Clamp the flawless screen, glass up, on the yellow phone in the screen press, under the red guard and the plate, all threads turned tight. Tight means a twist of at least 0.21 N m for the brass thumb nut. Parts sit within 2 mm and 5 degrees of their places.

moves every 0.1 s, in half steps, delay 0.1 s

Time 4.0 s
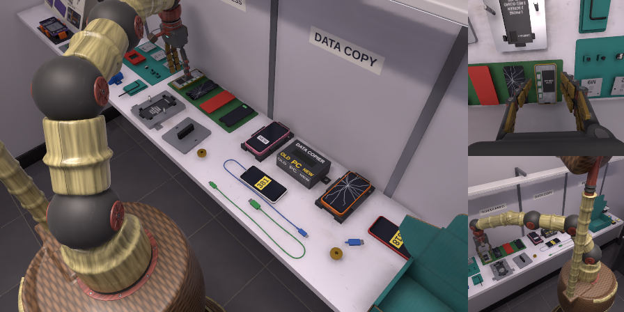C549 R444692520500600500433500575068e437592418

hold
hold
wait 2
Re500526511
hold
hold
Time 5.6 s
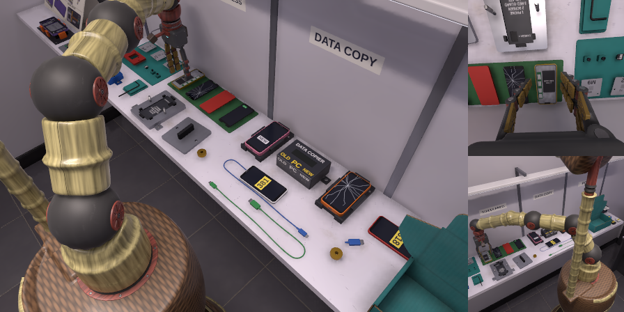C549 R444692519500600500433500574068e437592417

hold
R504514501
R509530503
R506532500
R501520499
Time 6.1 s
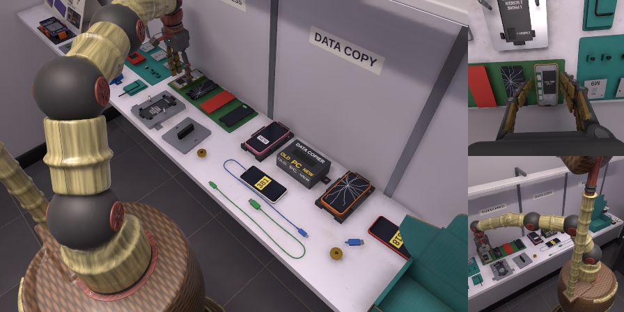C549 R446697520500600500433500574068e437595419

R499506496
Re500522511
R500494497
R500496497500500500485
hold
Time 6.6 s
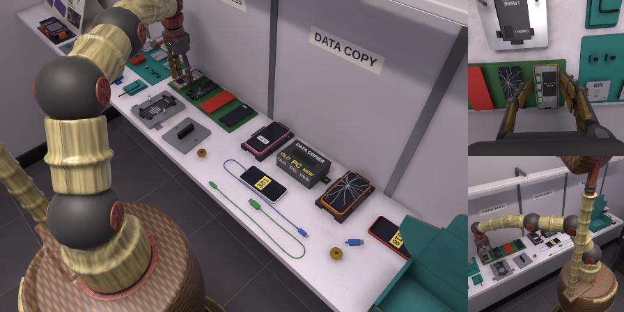C549 R445699520500600500433500574068e437596419

hold
R501496496
hold
hold
hold
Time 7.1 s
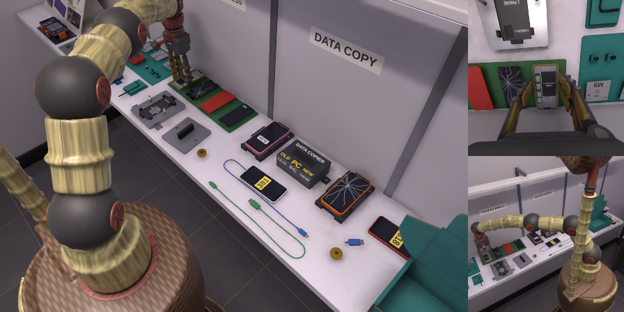C549 R446699520500600500433500574058e437596419

hold
R500496497500500500495
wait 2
R497472492
R491450483
R473442454
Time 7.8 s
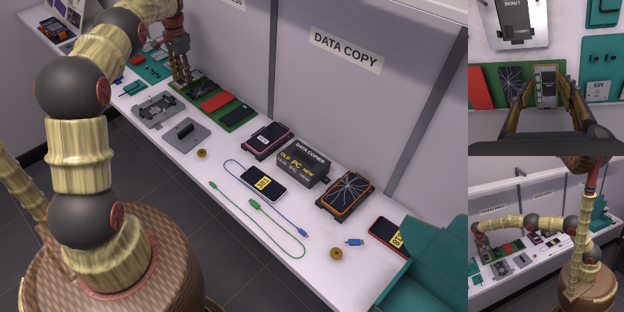C549 R445696520500600500433500574057e437593417

R455456420499498499500e478452448
R444472400e474452435
R440486396e475458434
R441496400499498501500e474462438
R444502406e477470441
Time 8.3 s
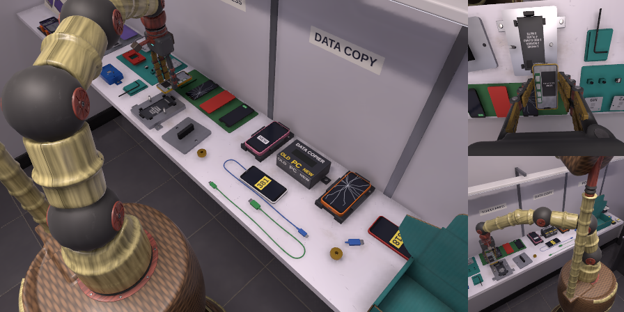C549 R432688498501600501432500574057e430578397

R454502418e480478452
R461504431e484484465
R473506451e489494480
R481510468e491500492
R491506483e496504501
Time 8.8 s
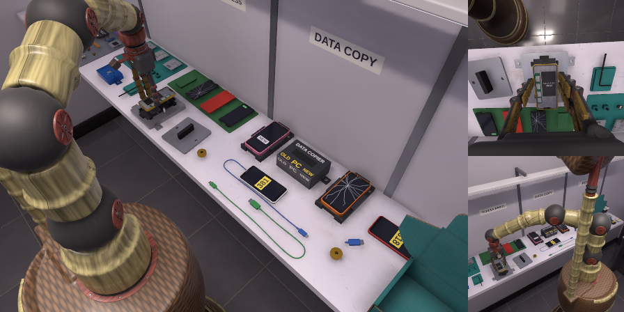C549 R422690481500600500432500573057e427573386

Re496506507
R500496497
hold
hold
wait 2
R503500500
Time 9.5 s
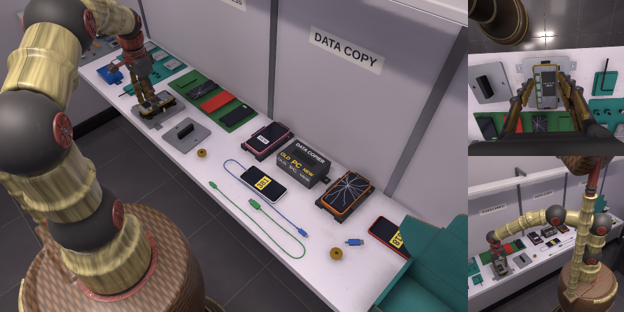C549 R421691480500600500432500573057e427573386

R504506501
R504514501
R503518500
R501520499501498499500
R500516497
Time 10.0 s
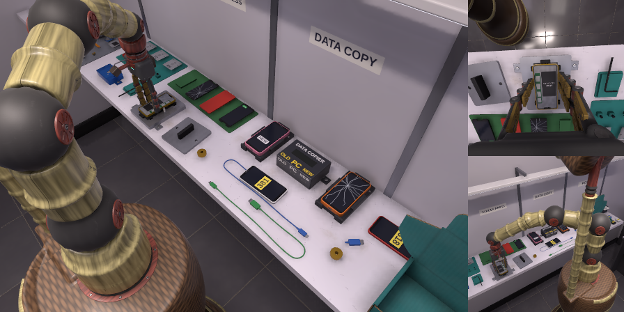C549 R422696481500600499431500573057e427575388

R499512496
R500508497
R501502496
R500498494
R499496496
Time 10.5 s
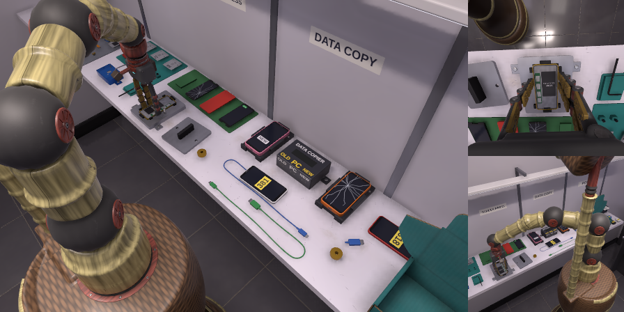C549 R422698481500600500431500573057e427576388

R497496497
R499496501
R501496501
R503496500
R503496497
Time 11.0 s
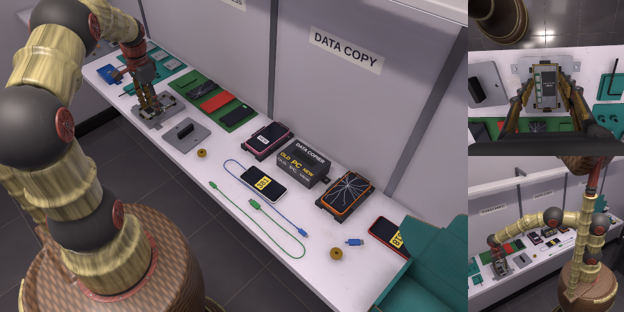C549 R422698481500600500431500572057e427576389

hold
R500498497
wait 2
R500498497500502500510
R500498497500502500504
hold
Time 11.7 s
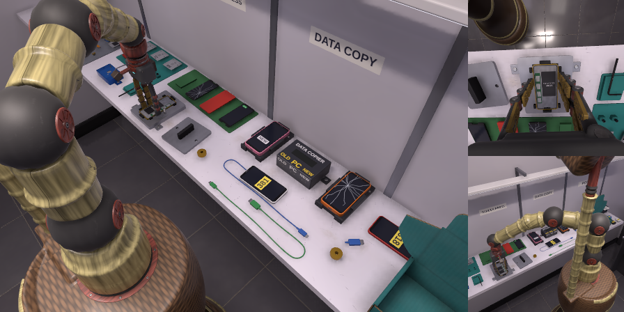C549 R422698481500600500431500573057e427576389

hold
hold
hold
R501494499
R500488497
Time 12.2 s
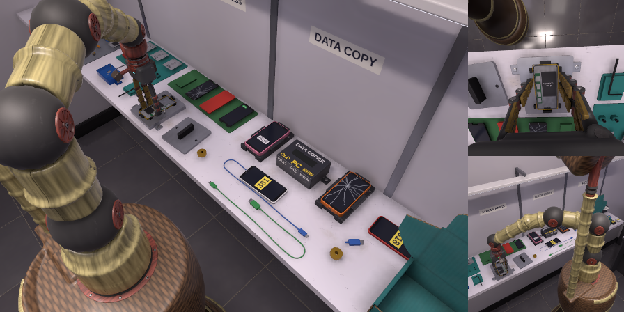C549 R422698480500600500431500573061e427576389

R500478497
R499466499
R500462497
R500466497
R500478497
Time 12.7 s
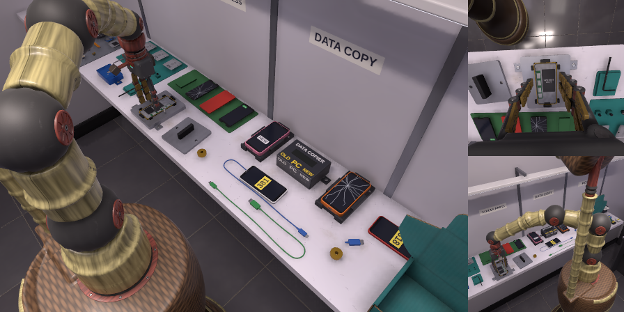C549 R422692481500600500432500573061e427573387

hold
R500496497
hold
hold
R523490491500500500507
R551486485
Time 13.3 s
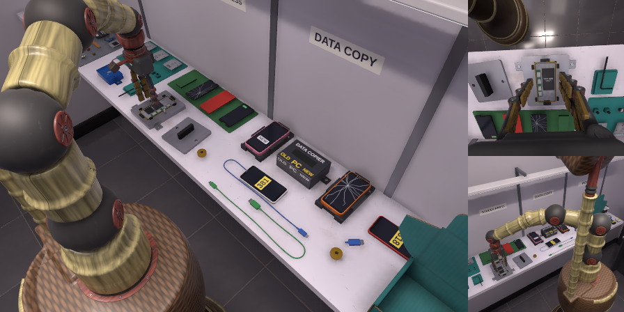C549 R423690480500600500432500573061e428572386

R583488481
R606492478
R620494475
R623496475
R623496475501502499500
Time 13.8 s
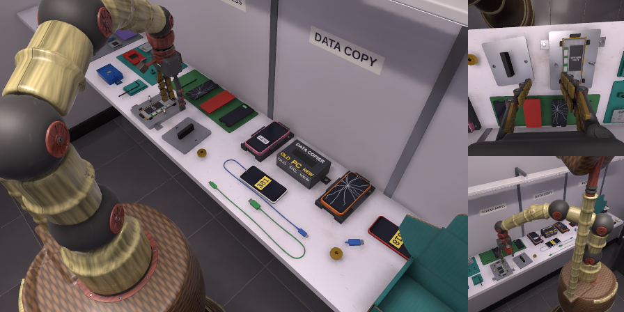C549 R451689475499600500432500573068e438570383

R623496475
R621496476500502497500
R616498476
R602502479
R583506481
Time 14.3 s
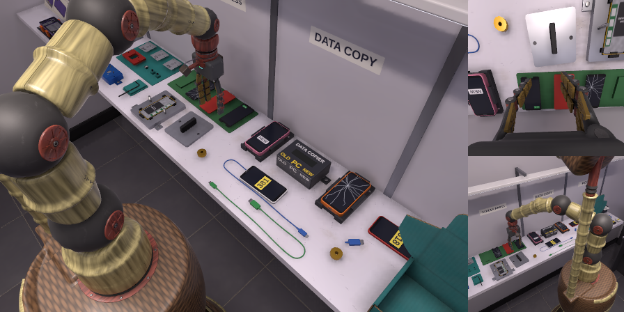C549 R482689469499600500433500574068e449570382

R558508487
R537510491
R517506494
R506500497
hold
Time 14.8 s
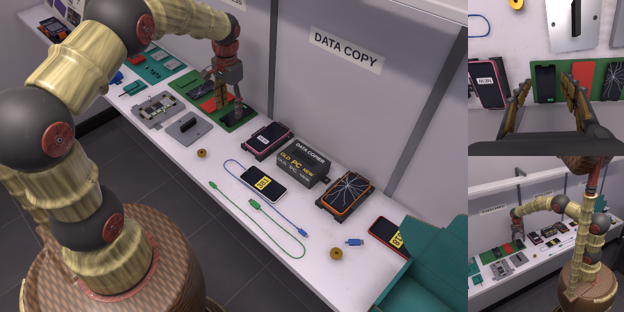C549 R491692468500600500433500574068e453572383

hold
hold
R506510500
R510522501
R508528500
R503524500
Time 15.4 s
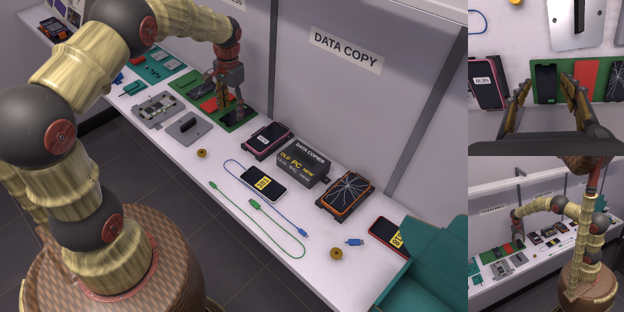C549 R493696469500600499433501574068e454574385

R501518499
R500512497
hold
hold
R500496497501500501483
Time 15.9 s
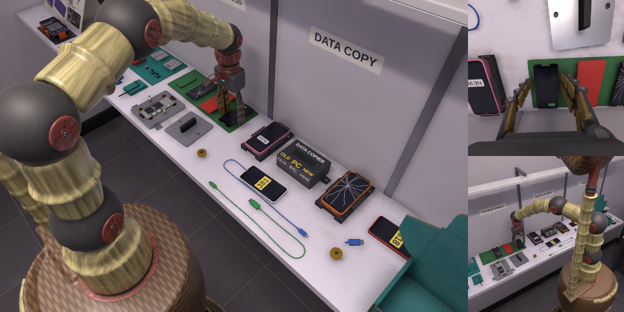C549 R493700469500600500433501574068e455576386

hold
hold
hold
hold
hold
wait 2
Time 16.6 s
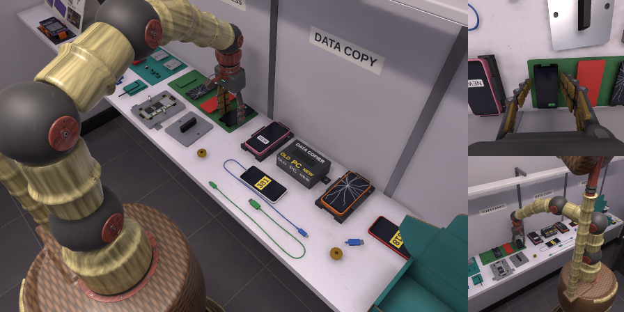C549 R493700469500600500433500574065e455576386

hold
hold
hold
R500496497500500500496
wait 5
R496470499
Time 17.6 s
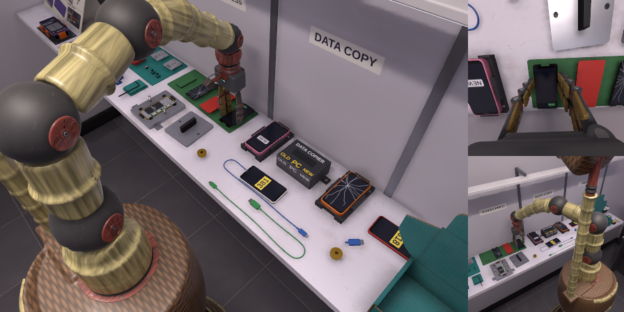C549 R493700469500600500433500574054e455576386

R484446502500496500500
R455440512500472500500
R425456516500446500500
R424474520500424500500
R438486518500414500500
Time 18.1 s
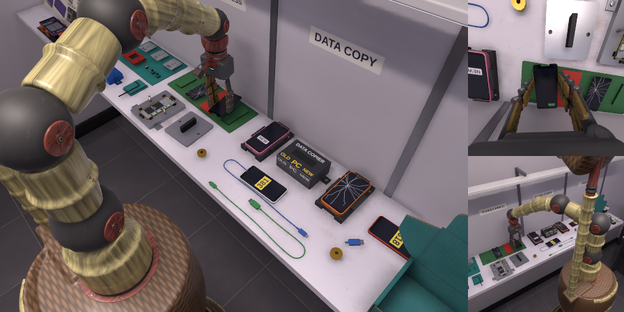C549 R480689472501600500411501546054e448570384

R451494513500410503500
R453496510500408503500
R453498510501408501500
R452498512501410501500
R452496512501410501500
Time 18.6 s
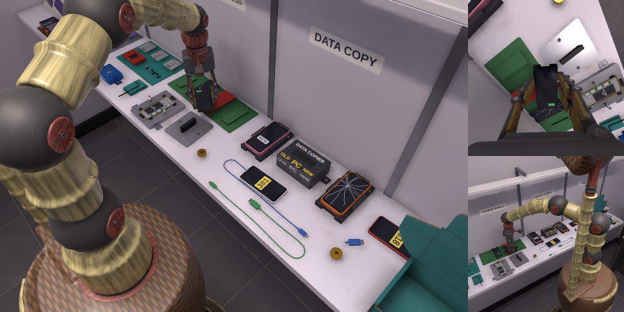C549 R467689477500600500406500465054e444569386

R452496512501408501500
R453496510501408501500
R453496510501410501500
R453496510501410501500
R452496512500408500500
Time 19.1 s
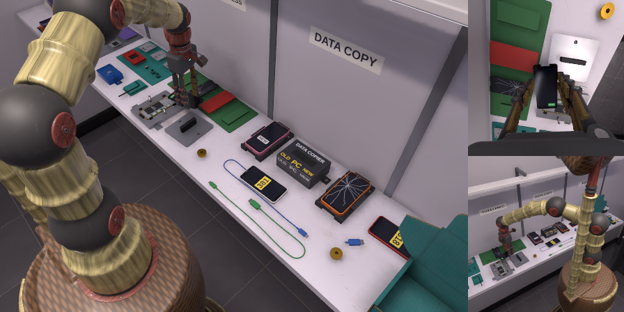C549 R454689480500600500463500407054e439569388

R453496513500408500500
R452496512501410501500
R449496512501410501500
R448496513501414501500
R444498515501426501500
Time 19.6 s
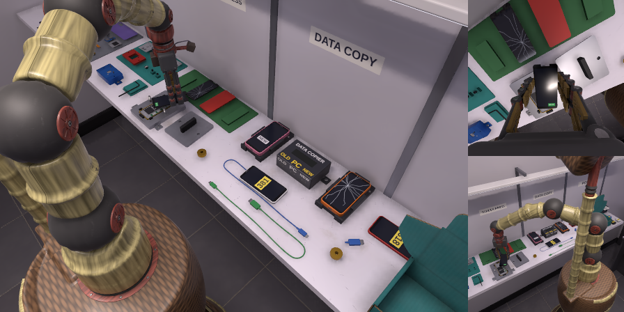C549 R441689484500600500543500410054e434569391

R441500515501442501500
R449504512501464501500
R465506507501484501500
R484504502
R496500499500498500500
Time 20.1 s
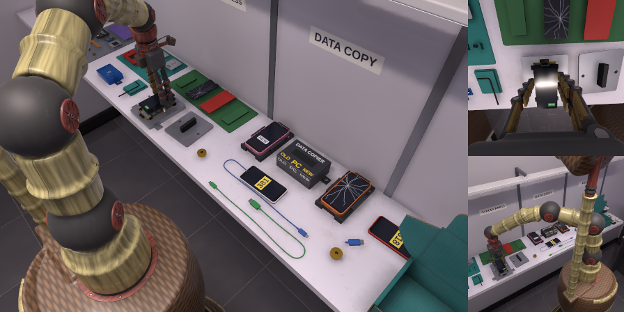C549 R430691488500600500568500427054e430571394

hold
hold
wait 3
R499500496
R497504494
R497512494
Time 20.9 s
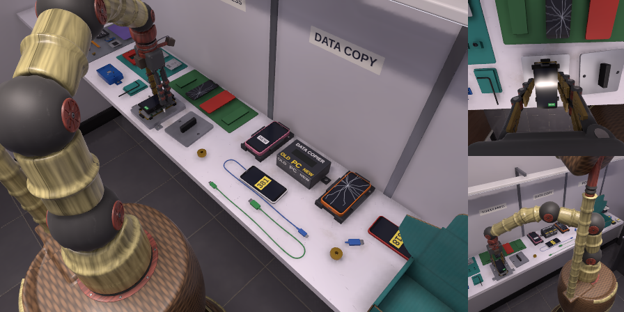C549 R429692488500600500568500427054e430571394

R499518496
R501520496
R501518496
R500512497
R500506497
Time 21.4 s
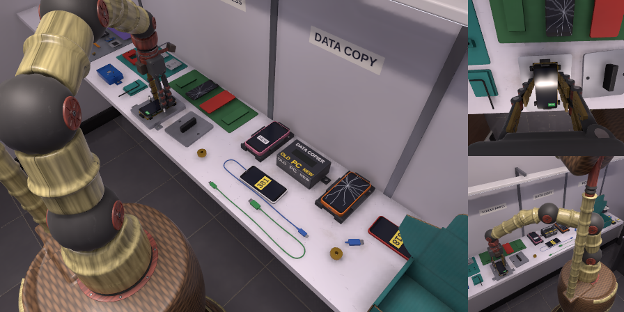C549 R429697487500600500568500427054e430574396

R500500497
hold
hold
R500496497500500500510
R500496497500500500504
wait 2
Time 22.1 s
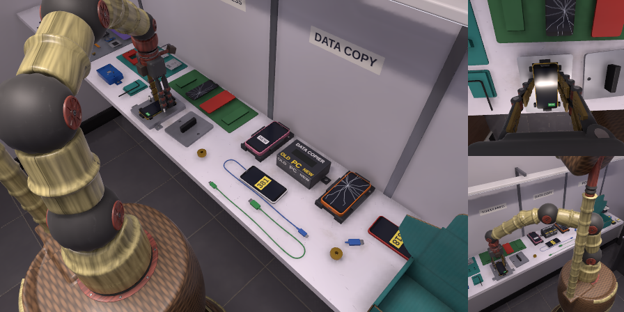C549 R429698487500600500568500427054e430574396

hold
hold
hold
hold
R500496497500500500478
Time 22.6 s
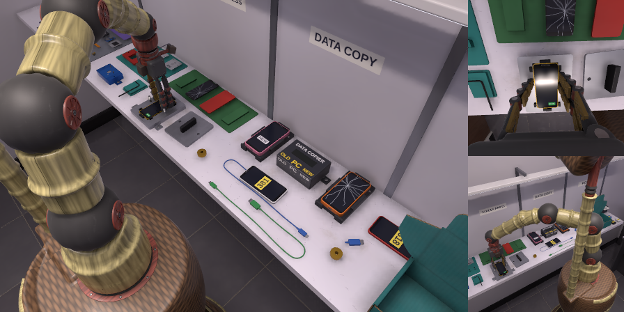C549 R429698488500600500568500427058e430574396

R499492496
R496486493
R493488493
R491494492
hold
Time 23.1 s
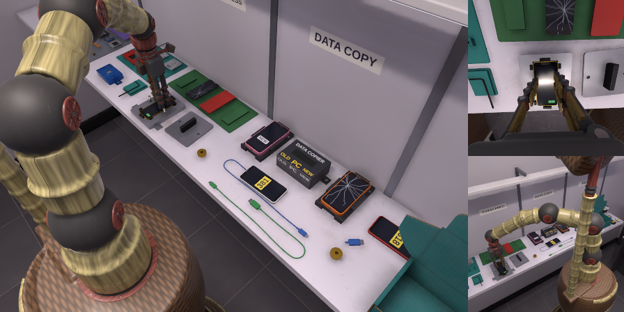C549 R428696487500600500568500427036e429573395

hold
R500500497
R501504496
R504504496
R506500497
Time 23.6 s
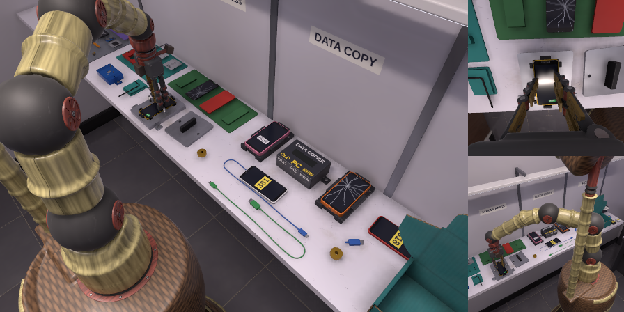C549 R428697486500600500568500427036e429573395

R501498501
R494498503
R490498499
R491498492
R498498487
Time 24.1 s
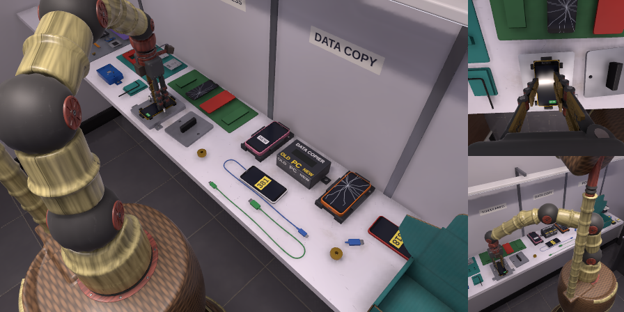C549 R427698487500600500568500427036e429573395

R504498487
R506492491
R504486496500500500532
R501474501500500500500
R499466501
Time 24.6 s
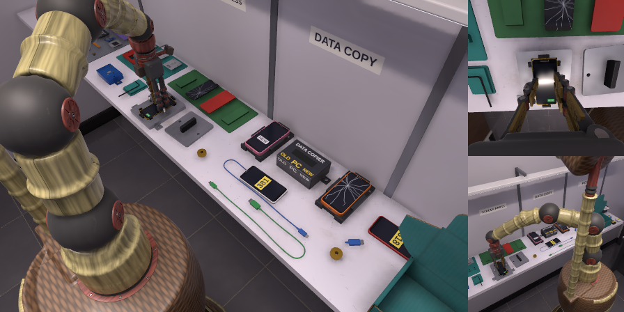C549 R428696486500600500568500427036e429572394

R499466501
R500474500
R501486499
hold
hold
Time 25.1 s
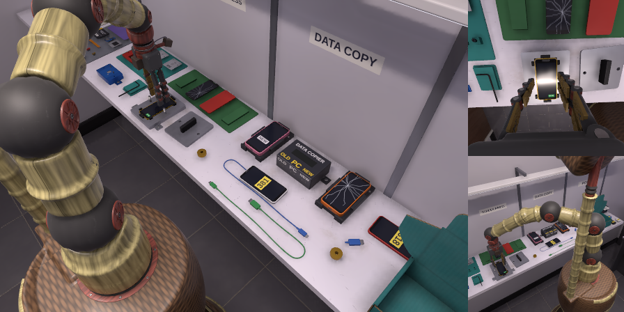C549 R428691486500600500568500427063e429570393

hold
R518490496500512500500
R538486495500526500500
R548488497500550500500
R548494497500570500500
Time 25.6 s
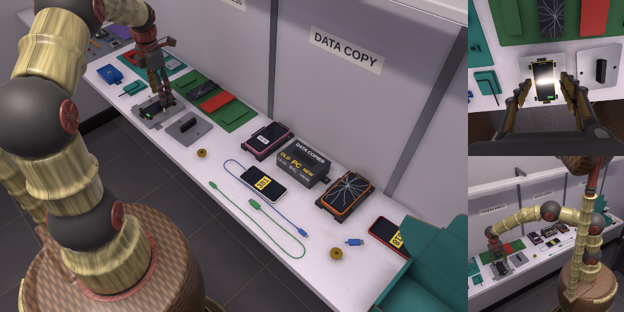C549 R433689486500600500558500419068e432569393

R541496498500582500500
R535494498501584499500
R532494495500586497500
R532496495499586499500
R534498497500586500500
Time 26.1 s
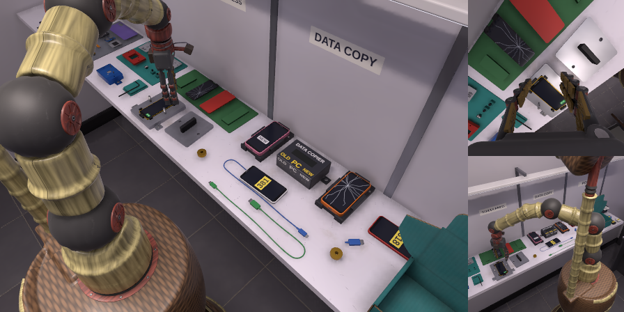C549 R443689486500600500486500401068e436569393

R534496497501586499500
R534494497500586497500
R532494495499586499500
R531496497500586500500
R532498495500586500500
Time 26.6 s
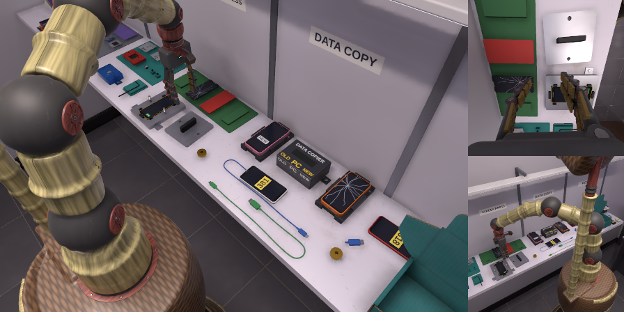C549 R452689486500600500420500440068e439569394

R532498495500586500500
R534498497500586500500
R534496497500586497500
R534496497500586497500
R533496498500584500500
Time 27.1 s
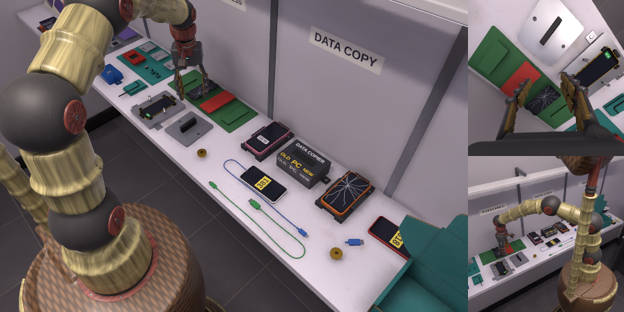C549 R461689486500600500401500515068e443569395

R535500495500580500500
R538502495500568500500
R540502497501556499500
R535504498501536499500
R525508497500520500500
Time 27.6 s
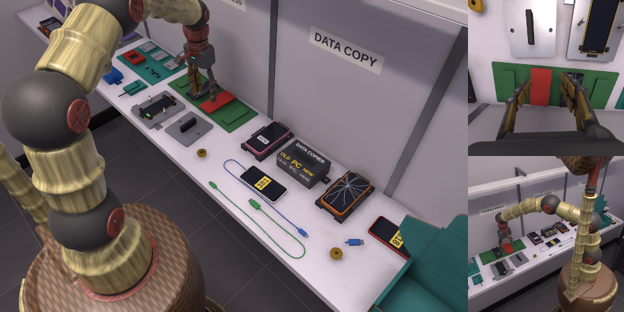C549 R471690486500600500429500571068e447570396

R514506497
R506500497
R500496497
hold
hold
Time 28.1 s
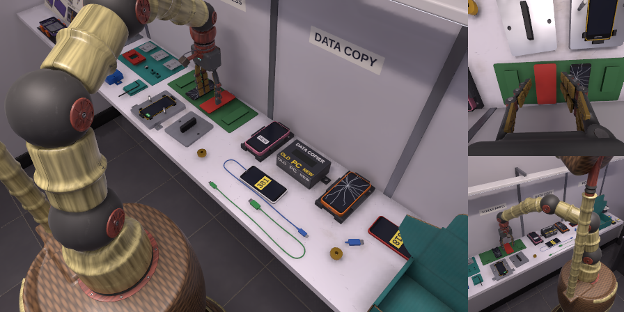C549 R474692486500600500433500574068e448571396

hold
R506510500
R510522501
R507528501
R503524500
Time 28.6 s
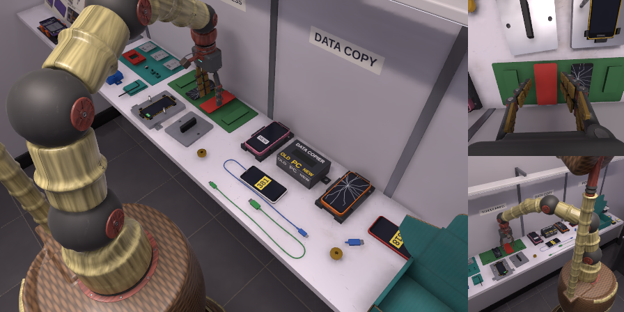C549 R475695487500600500433500574068e450574398

R500516497
R499508496
R499502496
hold
R500498497500500500485
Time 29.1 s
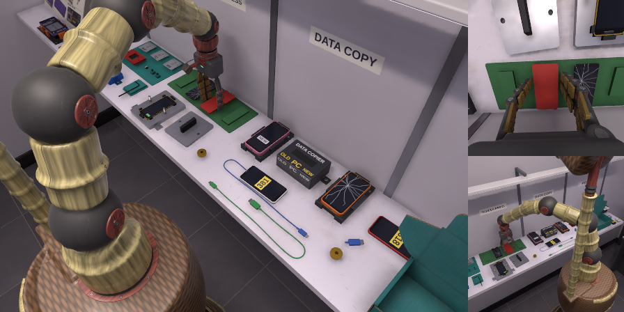C549 R475699487500600500433500574068e450575399

Re499526496
hold
hold
Re500516500
hold
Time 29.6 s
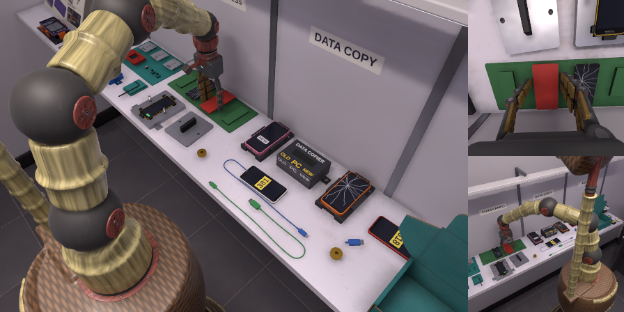C549 R475700487500600500433500574064e450577399

hold
hold
hold
R500496497501500499495
hold
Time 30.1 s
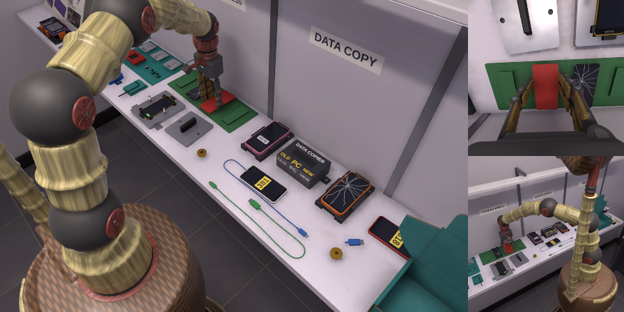C549 R475700487500600500433500574057e449577398

R500496497500500500500
hold
hold
hold
hold
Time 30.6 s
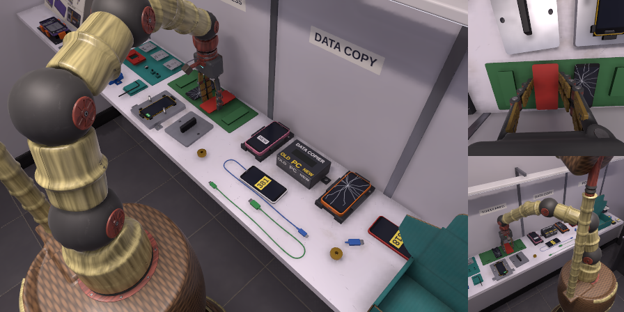C549 R475700487500600500433500574057e449577398

R494470494
R482446493
R442438491
R402454485500498500500
R378474484
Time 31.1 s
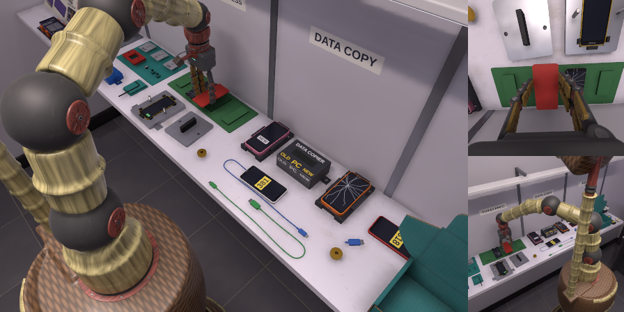C549 R464690485500600501433500574057e443570393

R375488484499498501500
R377496483499498501500
R381498484
R394500485
R412502487
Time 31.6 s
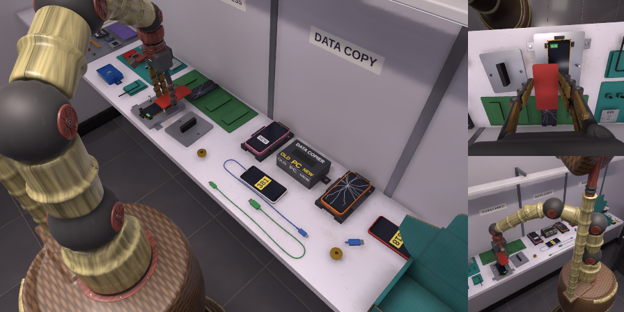C549 R432689482501600500432501573057e430567390

R438504489500498503500
R460506492
R482504496
R494500497
Re499520504
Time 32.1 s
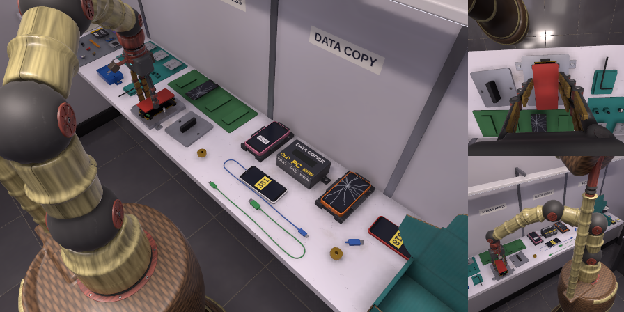C549 R422691481500600500431500573057e427567390

hold
hold
hold
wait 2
R500500497
R501504496
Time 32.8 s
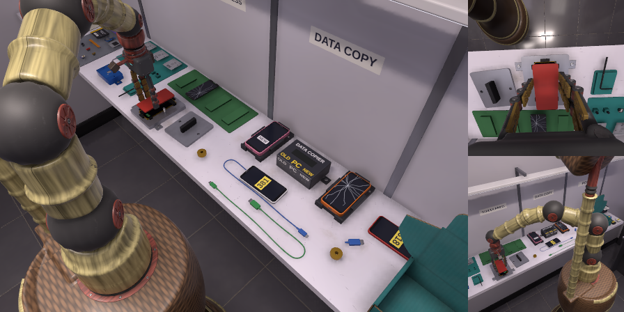C549 R422691481500600500431500573057e427568389

R501512496
R501518496
R500520497
R500518497
R500512497
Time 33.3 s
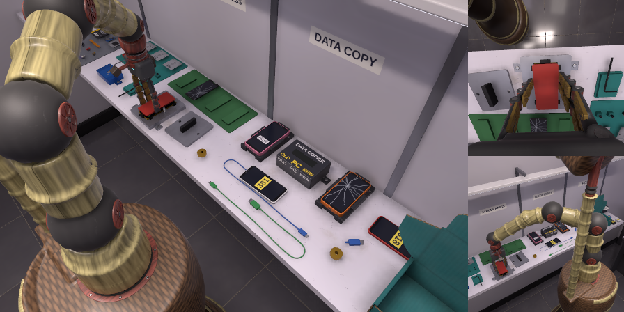C549 R422696481500600500431500573057e427570391

R500508497
hold
hold
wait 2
R500496497500502500510
R500496497500502500504
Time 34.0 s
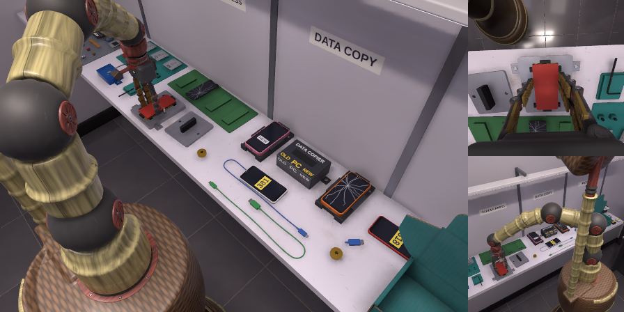C549 R422698481500600500431500573057e427571392

hold
hold
hold
R500490500
R501484499
